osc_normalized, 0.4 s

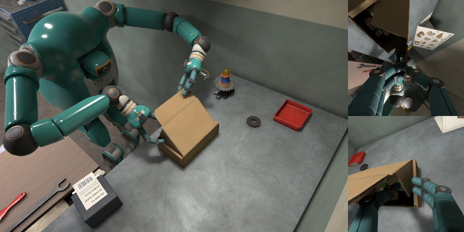R 561 -168 957, 76 6 -65, -19 -93 -31, 24, tips 0 -21 145, 12 20 147, -12 21 147. L 575 -11 1042, 8 -94 -34, 64 -21 74, 0, tips 0 7 144, 12 -7 146, -12 -7 146. Base. Camera 904 -580 1614, -39 57 -72, 88 47 -10

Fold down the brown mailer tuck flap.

[-0.138, 0.016, -0.005, 0.000, 0.000, 0.000, 0.62, 0.000, 0.000, 0.000, 0.000, 0.000, 0.000, 0.000, 0.000, 0.000, 0.000, 0.000, 0.000, 0.000, 0.000, 0.000, 1.00, 0.000, 0.000, 0.000, 0.000, 0.000, 0.000, 0.000, 0.000, 0.000, 0.000, 0.000, 0.000]
